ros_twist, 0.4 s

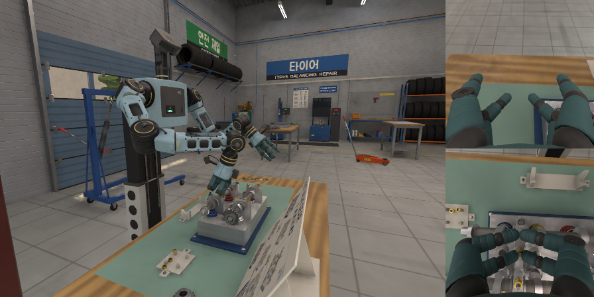R 448 -214 146, -33 -2 -94, -6 100 0, 0, tips 19 -8 108, 19 7 108, -19 10 109, -19 -9 109. L 592 114 245, 70 3 -71, 2 -100 -2, 112, tips 19 66 131, 19 -66 131, -19 -22 132, -19 23 131. Base. Camera 806 -949 463, -40 90 -17, 91 41 -1

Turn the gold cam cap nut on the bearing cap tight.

right_twist: {linear: {x: 0.029, y: 0.037, z: -0.001}, angular: {x: 0.00, y: 0.00, z: -2.18}}
right_gripper: {position: 0.000}
right_thumb: {thumb_x: 0.000, thumb_y: 0.011, thumb_z: -0.007}
right_index: {index_x: 0.000, index_y: -0.012, index_z: -0.010}
right_middle: {middle_x: 0.000, middle_y: -0.013, middle_z: -0.011}
right_ring: {ring_x: 0.000, ring_y: 0.014, ring_z: -0.010}
left_twist: {linear: {x: 0.000, y: 0.000, z: 0.000}, angular: {x: 0.00, y: 0.00, z: 0.00}}
left_gripper: {position: 0.112}
left_thumb: {thumb_x: 0.000, thumb_y: 0.000, thumb_z: 0.000}
left_index: {index_x: 0.000, index_y: 0.000, index_z: 0.000}
left_middle: {middle_x: 0.000, middle_y: 0.000, middle_z: 0.000}
left_ring: {ring_x: 0.000, ring_y: 0.000, ring_z: 0.000}
cmd_vel: {linear: {x: 0.000, y: 0.000}, angular: {z: 0.000}}
